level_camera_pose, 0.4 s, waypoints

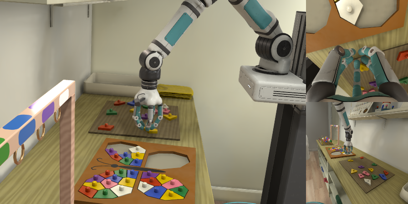R 9 480 1300, 0 100 0, -23 0 97, 23, tips 0 -19 147, 18 -6 147, 11 16 146, -11 16 147, -18 -6 147. Base. Camera 1313, 2 28 96, 100 -7 0
R502620575500600500477500597023t500500500i500500500m500500500r500500500l500500500 B500500500

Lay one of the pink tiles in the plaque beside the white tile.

R512620613501600501466499594023t500500499i500501500
